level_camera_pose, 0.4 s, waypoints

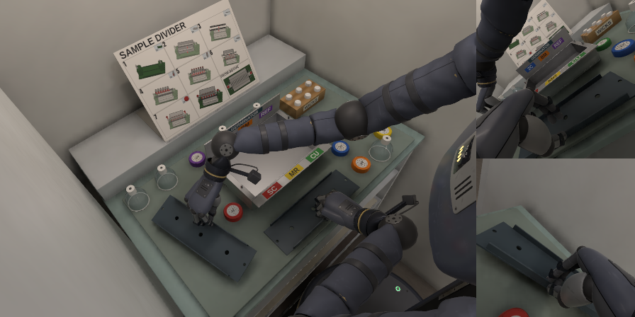R -129 771 382, -5 100 -6, -61 -8 -79, 0, tips 15 40 124, 25 51 126, 7 52 126, -10 41 57, -22 41 52. L 194 777 394, -19 96 21, 62 29 -73, 19, tips 15 -30 124, 23 -64 126, 6 -65 125, -10 -40 66, -22 -39 59. Base. Camera 836, -5 80 60, 100 6 0
R468693345495600494439492421000t500500500i500500500m500500500r500500500l500500500 L549694349481596521562529427019t500500500i500500500m500500500r500500500l500500500 B500500500

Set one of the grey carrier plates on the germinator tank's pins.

R468692345495600494439492421000t506535480i494481491m497482489r499501499l501499501 L549694349481596521562529427020t500501500l500500501 B500500501
